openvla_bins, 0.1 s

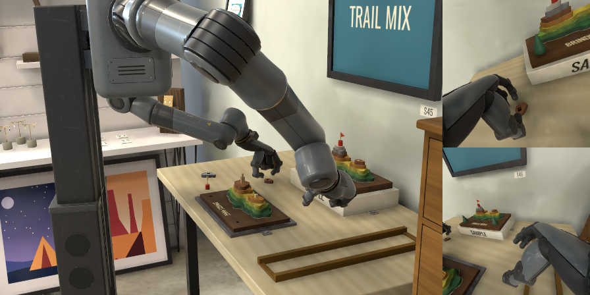R 236 118 1206, -21 55 81, 94 -12 33, 64, tips 17 6 124, 27 87 125, 6 87 125, -13 41 66. L 147 93 1675, 12 98 14, -75 18 -63, 16, tips 17 -24 108, 26 -68 109, 6 -44 74, -13 -40 66. Base. Camera 566, -3 -96 -27

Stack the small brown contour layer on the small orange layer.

128 128 128 128 128 128 170 128 128 128 128 128 128 128 128 128 128 128 128 128 128 128 128 128 128 45 128 128 128 128 128 128 128 128 128 128 128 128 128 128 128
